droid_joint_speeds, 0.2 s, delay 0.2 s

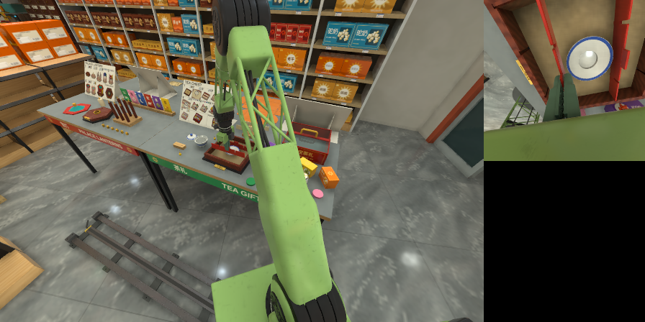R joints -3 42 108 -3 32 -41, 820 28 68, -3 -3 -100, 72 -69 0, 3. Torso joints 619. Base. Head -16 43. Camera 20 172 745, 70 -20 -69, -28 -96 0

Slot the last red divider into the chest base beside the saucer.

[0.02, 0.01, 0.05, 0.10, -0.13, -0.11, 1.00, 0.000, 0.000, 0.000, 0.00, 0.00, 0.00]
